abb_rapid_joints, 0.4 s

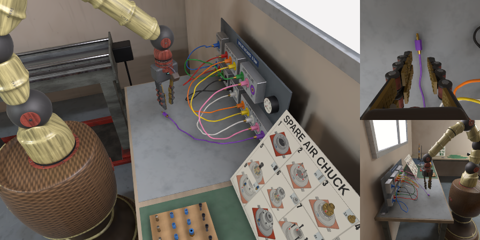R joints -1 -2 37 101 5 46 -103, 493 28 853, -5 6 -100, 98 19 -3, 27. Torso joints 89. Base. Camera 256 -801 1506, 24 71 -66, 91 -40 -9
MoveAbsJ [-1.3,-1.7,37.1,100.9,4.8,46.1,-103.0], vmax, fine, tool0;
g_MoveTo 26.5;
Set_torso [89.1];
Set_base [0.0,0.0,0.0];

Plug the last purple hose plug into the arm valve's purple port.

MoveAbsJ [-2.0,0.0,39.5,101.2,4.9,41.5,-106.6], vmax, fine, tool0;
Set_base [0.2,0.0,0.0];
